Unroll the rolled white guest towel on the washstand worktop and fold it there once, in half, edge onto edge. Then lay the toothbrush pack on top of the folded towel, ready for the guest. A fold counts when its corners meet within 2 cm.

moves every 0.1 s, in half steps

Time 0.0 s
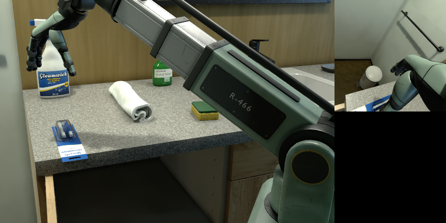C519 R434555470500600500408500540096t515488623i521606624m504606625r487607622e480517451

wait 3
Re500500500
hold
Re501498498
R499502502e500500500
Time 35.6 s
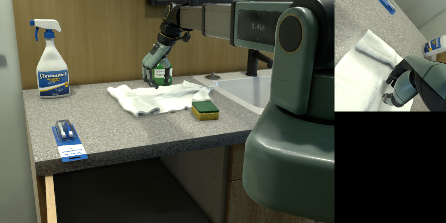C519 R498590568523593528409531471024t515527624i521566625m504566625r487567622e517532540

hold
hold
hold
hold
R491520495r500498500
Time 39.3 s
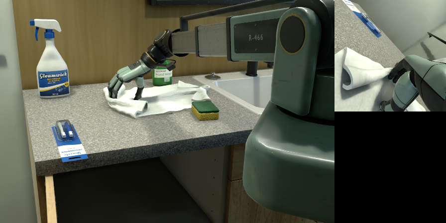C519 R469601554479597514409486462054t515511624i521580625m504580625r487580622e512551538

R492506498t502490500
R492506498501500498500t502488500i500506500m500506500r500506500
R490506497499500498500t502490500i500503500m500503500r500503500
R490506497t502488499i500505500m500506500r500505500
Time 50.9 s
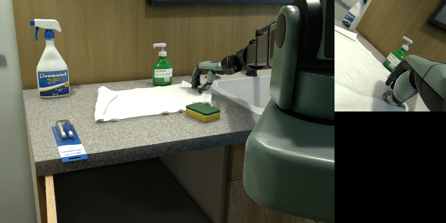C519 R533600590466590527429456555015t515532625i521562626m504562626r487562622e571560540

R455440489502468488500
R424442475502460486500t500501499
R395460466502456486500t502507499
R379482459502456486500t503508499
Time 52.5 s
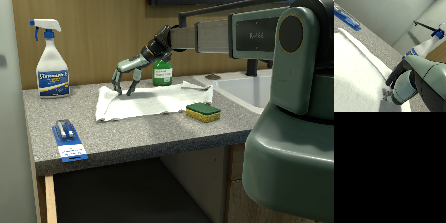C519 R467600567479598506404481479014t515532625i521562626m504562626r487562622e512549550

R483534495501500498500r500503500
R489516497502500494500r500502500
R490508497502500492500t501495500i500504500m500504500r500504500
R488508498500500492500t502497500i500502500m500502500r500501500
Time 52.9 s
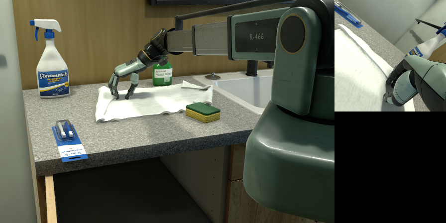C519 R465602566482598507404484479021t513529624i521565626m504565626r487566622e509552550

R487508500500500494500t502493500i500504500m500504500r500504500
R487506500500502494500t503496501i500501500m500501500r500501500
R488506498t503493501i500504500m500504500r500504500
R488506498501502496500t503495501i500502500m500502500
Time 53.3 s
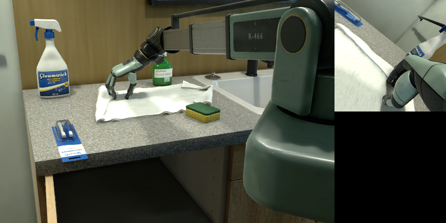C519 R464602566486599508403488479028t514525624i521568626m504567626r487568622e506550549

R488506498501500498500t503492500i500505500m500505500r500505500
R490506499501500498500t503496500i500502500m500502500r500502500
R490506499501500498500t504494500i500504500m500505500r500504500
R492506500t504497500i500502500m500502500r500502500
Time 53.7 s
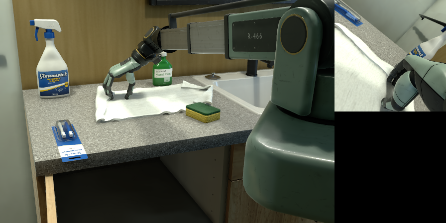C519 R462602566488599508403490479038t514519624i521572626m504572626r487572622e504550549

R490506499499500498500t504494500i500505500m500505500r500505500
R490506499t504497501i500503500m500503500r500502500
R490506499t504494501i500505500m500505500r500505500
R492506498500502500500t504497501i500502500m500503500r501503500
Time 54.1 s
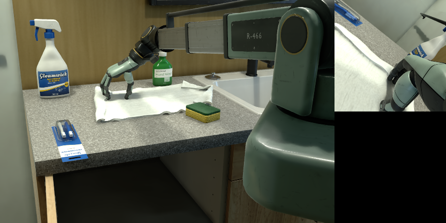C519 R460602566489599508403491479049t514513624i521577626m504577626r487578622e502549549

R492506498500502500500t504494500i500505500m500505500r501505500
R490506497t504497500i500503500m500502500r500502500
R490506497500500500500t505494500i500505500m500505500r500505500
R490506497t505497501i500502500m500502500r500503500
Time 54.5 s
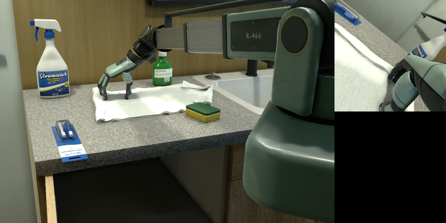C519 R459602565490599509402492480059t514508624i521582626m504582626r488582622e501549548

R492506498500500500500t505495500i500505500m500505500r500505500
R492506498t505497500i500503500m500503500r500502500
R492506500498502499500t505495500i500505500m500506500r500505500
R492504500t505497500m500503500r500503500
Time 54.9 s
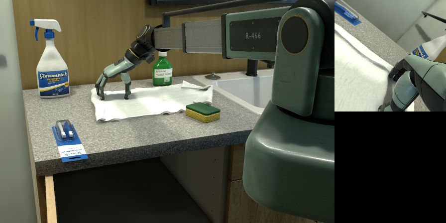C519 R458602565491599509402493480068t515503624i521587626m504587626r488587622e499549548

R492504500t505494500i500505500m500506500r500506500
R492504498t505497501i500503500m500503500r500503500
R492504498t505495501i500505500m500505500r500505499
R492504498500500500500t505497500i500503499m500502499r500502499
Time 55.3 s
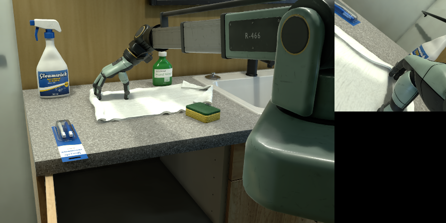C519 R456602565492599509402494480077t515499624i521591626m504591626r488591622e498549548

R492506498t505495500i500505500m500505500r500505500
R492506498t504495499i500504500m500505500r500505500
R492504498t504492499i500507500m500507500r500507500
R492504498t504496500i500502500m501503500r500503500
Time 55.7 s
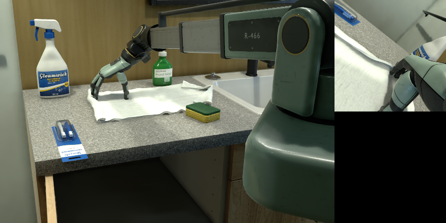C519 R455602565492599509402494479091t516493624i521599625m503598625r487599622e496549547

R492504498t504494499i500504500m501504500r500504500
R494504498t503493498i500505500m500506500r500506500
R496504499t503493498i500507499m500507500r500506500
Rr500505500
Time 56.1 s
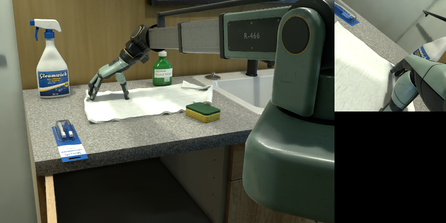C519 R454602564492599509402494479096t517486622i521605625m504605626r487605622e495549547

Rt502498499
Rt501501500
Rt501502500
Rt502503501
Rt501504501
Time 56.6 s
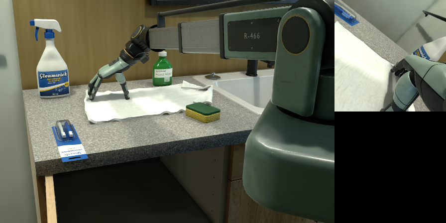C519 R454602564492599509402494480096t517486622i521606624m504606626r487607622e495549547

R502494501498508499500t501506501
R503474503498520499500
R507458504496534499500t498511503i500492501m500497500r500497500
R515446507494542498500t497511502i500489501m500494499r500493500
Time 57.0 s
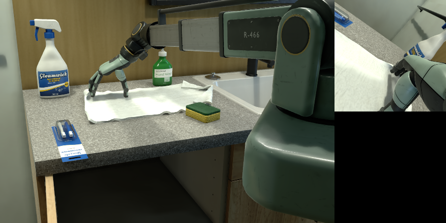C519 R455598565494599508401495491093t516495624i521601625m504604625r487605622e496546545

R527446508492546498500t498512501i500488501m500491500r500490500
R538454514492548498500t499511500i500490500m500490500r500490500
R547466516494548498500t500511500i500490500m500489500r500490500
R555474519494548498500t500510500i500489500m500489500r500490500
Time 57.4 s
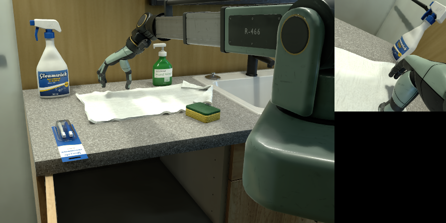C519 R461591567497600505402496517065t515509625i521587625m504591625r487592622e500539541

R561478520494548498500t500503500i500494500m500489500r500489500
R566480522492548498500t500502500i500495500m500490500r500490500
R566482522492548498500t500502500i500497500m500495500r500495500
R563484519492546498500m500499500r500497500
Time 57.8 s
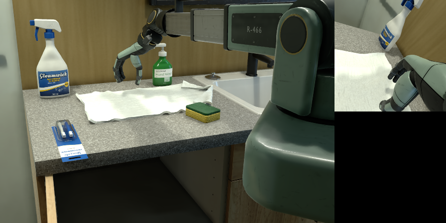C519 R471588570499600501410498543053t515513624i521580625m504581625r487582622e508536538

R552486516495540496500t501517498i500490499m500496499r500498500
R534490510t500501500i500499500m500498500
R515494507501512498500
R503498503
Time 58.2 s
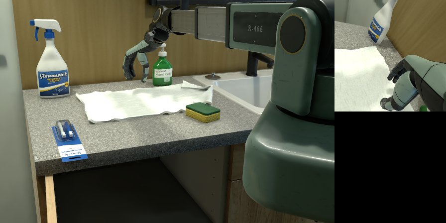C519 R477587572500600500417500556047t515516624i521578625m504579625r487580622e512534537

hold
hold
R511502505502514501500t500501500i500499500m500499500r500498500
R522502511503530503500t500505500i500495500m500495500r500495500
R532504518505544504500t500508500i500492500m500492500r500492500
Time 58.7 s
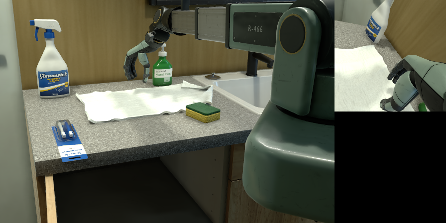C519 R478587573500600501420499560046t515516624i521577625m504577625r488578622e513535536

R536504519507548504500t500510500i500490500m500490500r500490500
R537504522507550504500t500511500i500489500m500489500r500489500
R538504520507548504500t500510500m500490500r500495500
R537504522507550504500t501508498i500495499m500498499r500495500
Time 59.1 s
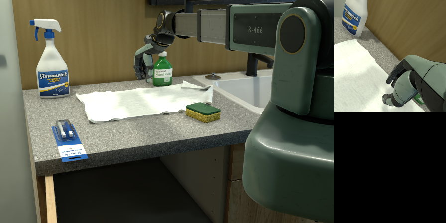C519 R484588576498600504440495580021t515529625i521565625m504564625r488566622e515536531

R536506519508548502500t500499500i500499500m500499500r500498500
R535506521508550502500t500501500i500498500m500498500r500496500
R535504521508548502500t500505499i500497499m500498500
R535504521507550504500t502520494i499489497m500494498
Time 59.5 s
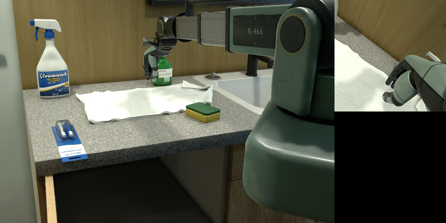C519 R490589580497600509464491593015t515532624i521562625m504562625r488562622e515538528

R535504521507550504500t500500501i500499500m500499500
R536504519505550504500t500502500i500499500m500499500
R536504519506550502500t499490503i500505502m500502501
R537504522506550502500i500503501
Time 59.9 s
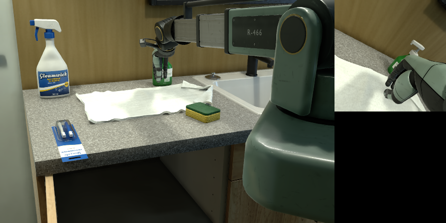C519 R496590583498599512491487599007t516537623i521559624m504560625r488562622e514540527

R535504521508550502500
R535504521508550502500
R535504521507550504500
R535504521507550504500
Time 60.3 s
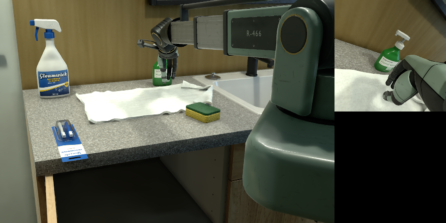C519 R503591587500599516518484597014t515532624i521561625m504561625r488562622e511542529

R535504521507548504500
R533506521508548502500
R533508521506548502500
R532510520506550502500
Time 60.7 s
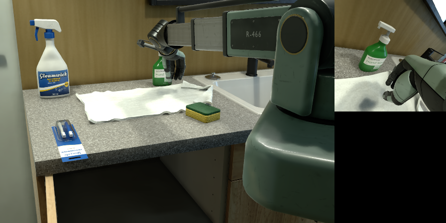C519 R508591590502598519541481589014t515532624i521561625m504561625r488562622e508544532

R530514518505548504500
R528524517506538502500
R528536519504526501500
R524548518502514501500
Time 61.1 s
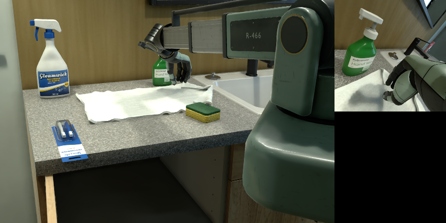C519 R513594593506598521562480576014t515532624i521561625m504561625r488562622e506547537

R521552515t500498500i500502500m500502500r500502500
R514540510498502501500t500497500m500503500r500503500
R510522507495500503500t500498500m500502500r500502500
R506506508494500505500t500496500i500504500m500504500r500504500
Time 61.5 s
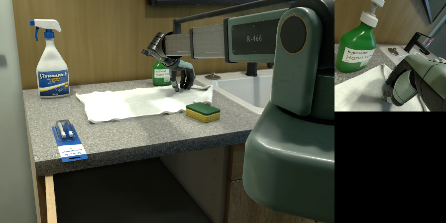C519 R516602595506598521565481573018t516531624i521563625m504564625r487564622e508553540

R506506508492498506500i500502500m500502500r500502500
R505504510t499493500i500505500m500505500r500505500
R506504508494498505500t499495500i500502500m500502500r500502500
R506504508495500503500t499492500i500505500m500504500r500504500
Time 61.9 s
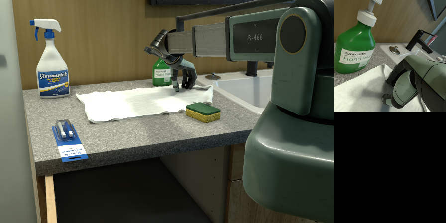C519 R517602597503598517565485574027t516526624i521568625m504568625r487568622e510551542

R506504508495500503500i500502500m500502500r500502500
R506504508497500503500t499491500i500505500m500505500r500505500
R506504508t499493501i500503500m500503500r500503500
R506504508498500501500t499491501i500505500m500505500r500505500
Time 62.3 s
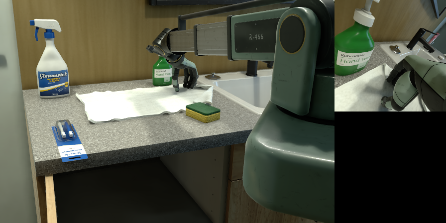C519 R518602598500599515566488574037t515520624i521572625m504572625r487573622e512551544

R504504507498498501500i500503500m500503500r500503500
R504504507t498490500i500505500m500505500r500505500
R505504506498498501500t498493500i500502500m500502500r500502500
R505504506t498490500i500505500m500505500r500505500
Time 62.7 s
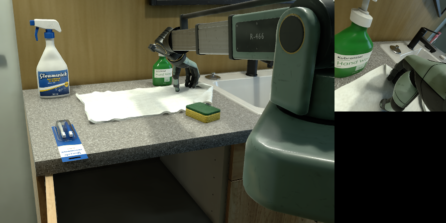C519 R519602599499599514566490575047t516515624i521577625m504577625r487577622e513550546

R505504506t498492500i500502500m500502500r500502500
R505504506500500500500t498489500i500505500m500505500r500505500
R503504505t498492500i500502500m500502500r500502500
R503504505498500499500t498490500i500505500m500505500r500505500
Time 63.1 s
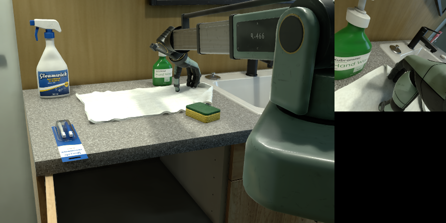C519 R520602600498599513566491575057t516509624i521581625m504581625r487582622e514550547

R502504507t497493500i500502500m500502500r500502500
R504504507t498490499i500505500m500505500r500505500
R505504506500498500500t498492499i500503500m500503500r500503500
R505504506t498490499i500506500m500505500r500506500
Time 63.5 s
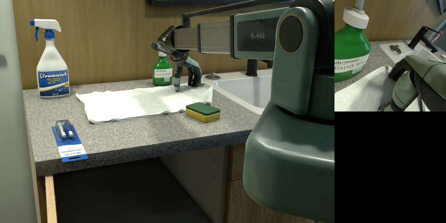C519 R521602601498599512566493575068t515503624i521586625m504586625r487586622e515550549

R503504505t498493499i500504500r500503500
R503502505500500500500t498491499i500506500m500506500r500506500
R503502505t499494499i500503500m500504500r500503500
R505502506t499492499i500505500m500506500r500506500
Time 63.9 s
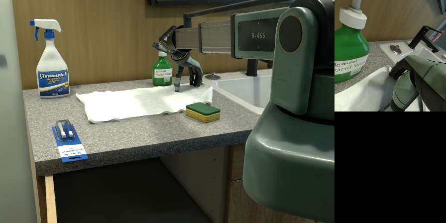C519 R522602602497599511566493575081t514496623i521592625m504592625r487592622e516549550

R504502507t499496500i500503500m500503500r500503500
R504502507t500494500i500505500m500505500r500505500
R503502505t500497500i500502500m500502500r500502500
R503502505500498500500t500496499i500505500m500505500r500505499
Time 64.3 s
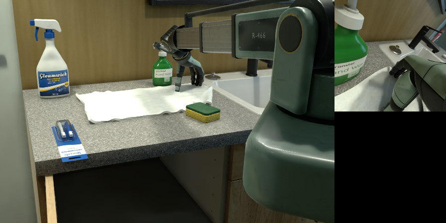C519 R523602603497599511566494575090t514491624i521596625m504596625r487597622e517549551

R503502505t500498500i500503500m500503500
R502502507t500496498i500504500m500506500r500506500
R503500505t500494498i500506499m500507500r500507500
R501500504
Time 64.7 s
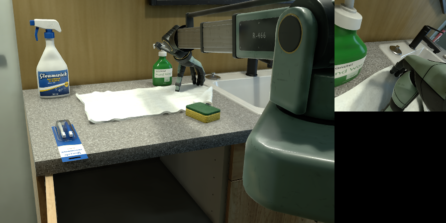C519 R523602604497599511565494575096t514486622i521603625m504603625r487604622e518549552

Rt501497499
Rt501501500
Rt501503500
Rt501504501
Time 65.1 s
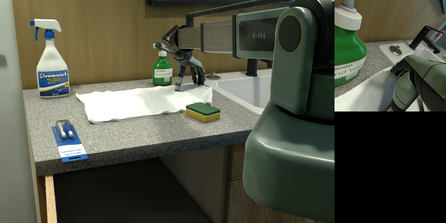C519 R524602604497599511565494576096t515484621i521606624m504606625r487606621e518550552

Rt502505501
R500500500t503505502
R500494500500494500500t502506502
R501482498499480498500t500505501
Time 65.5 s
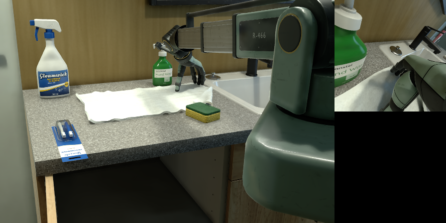C519 R524602604497599511564494576096t518490623i521606624m504606625r487606621e518549552

R501470496499464496500
R502462494497454495500t498500500
R500460492497450495500t498496500
R499464489497448495500
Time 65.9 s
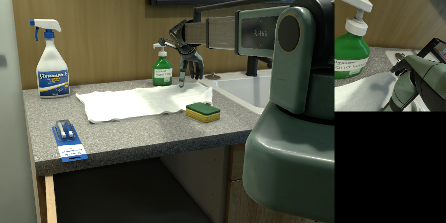C519 R524596603497600508544494590096t515489623i521606624m504606625r487607621e523545549

R498468485497448495500t499510501i500498501m500497500r500497500
R499472481499448496500t500515501i500494501m500494500r500493500
R499478477497448495500t500515501i500491501m500491500r500491500
R496482472497448495500t500511500i500491500m500489500r500490500
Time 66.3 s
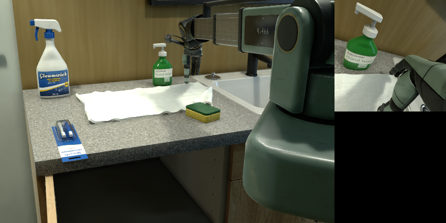C519 R524592600498600506516494599078t515504624i521597627m504598625r487598621e530541546

R495488467497448495500t500510500i500493499m500489500r500489500
R496492463497450497500t500511500i500493499m500489500r500489500
R495496461499448498500t500511500i500492500m500489500r500489500
R494498458497448497500t500512500i500490500m500489500r500489500
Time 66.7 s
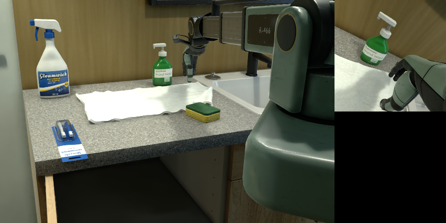C519 R523591594499600504487495599053t515517624i521587625m504584625r487584621e536539542

R494498458497448495500t500510500i500490500m500489500r500489500
R494498456497448495500t500509500i500489500m500489500r500489500
R494498456497448495500t500508500i500489500m500489500r500489500
R494500456497448495500t500508500i500489500m500489500r500489500
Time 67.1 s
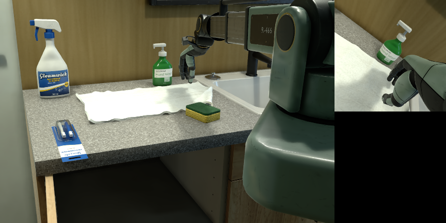C519 R523591588500600503462497593031t515527624i521575626m504572625r487572622e541538538

R494500458497448495500t500503500i500489500m500489500r500490500
R494500458497448495500t500503500i500494500m500495500r500495500
R494498458497448495500i500494500m500496500r500497500
R494498456497448495500t500503499i500498499m500499499
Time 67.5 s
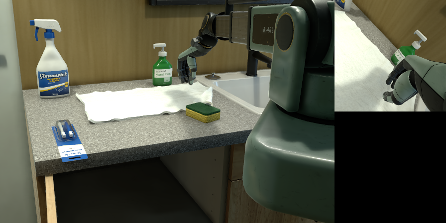C519 R522591581503600502435500576016t515532625i521564626m504562625r487563622e545538537

R494498456497448497500t500500499i500499500m500499500
R494500456497448497500t500499500i500498500
R494500458497448495500t500499500
R494500458497448495500
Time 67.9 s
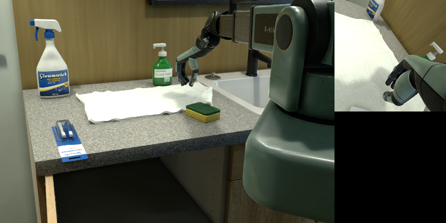C519 R521591574505600502416503554014t515532624i521561625m504562625r487562622e548537536

R494498458495448494500
R494498456495450494500
R494500456495450494500
R492500456497448495500
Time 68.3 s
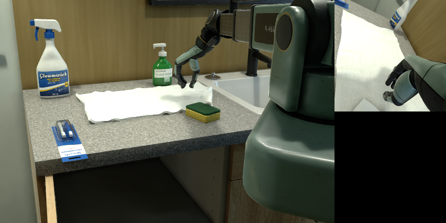C519 R521591567507600502404506528014t515532624i521561625m504562625r487562622e548536537

R493500462497454497500
R495500475497468497500
hold
hold
